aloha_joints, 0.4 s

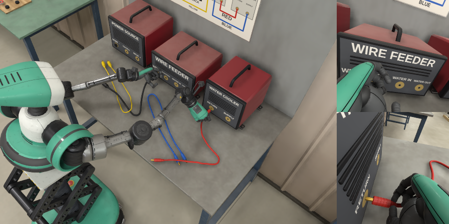R joints 83 24 -62 37 25 -83 124, 732 -404 31, 43 -2 -90, -22 -97 -8, 0, tips 15 35 107, 19 56 109, 7 45 63, -10 43 56, -22 42 51. L joints 59 6 -44 76 17 -42 80, 699 -102 114, 31 -76 -57, -95 -26 -16, 25, tips 16 -19 107, 17 -74 108, 6 -44 75, -10 -40 66, -22 -39 60. Torso joints 198. Base. Camera -185 -925 1398, 47 40 -79, 67 -74 2
[1.029, 0.108, -0.769, 1.332, 0.300, -0.735, 1.395, 0.26, 0.016, -0.019, 0.107, 0.017, -0.074, 0.108, 0.006, -0.044, 0.075, -0.010, -0.040, 0.066, -0.022, -0.039, 0.060, 1.453, 0.426, -1.075, 0.646, 0.428, -1.451, 2.156, 0.00, 0.015, 0.035, 0.107, 0.019, 0.056, 0.109, 0.007, 0.045, 0.063, -0.010, 0.043, 0.056, -0.022, 0.042, 0.051, 0.198, 0.000, 0.000, 0.000]

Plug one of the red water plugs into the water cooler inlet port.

[1.029, 0.108, -0.769, 1.330, 0.301, -0.734, 1.394, 0.25, 0.016, -0.019, 0.106, 0.017, -0.074, 0.108, 0.006, -0.043, 0.075, -0.010, -0.040, 0.066, -0.021, -0.040, 0.060, 1.424, 0.491, -1.062, 0.766, 0.434, -1.442, 2.160, 0.00, 0.019, 0.046, 0.101, 0.021, 0.046, 0.103, 0.007, 0.045, 0.062, -0.011, 0.043, 0.056, -0.021, 0.041, 0.052, 0.198, 0.000, 0.000, 0.000]
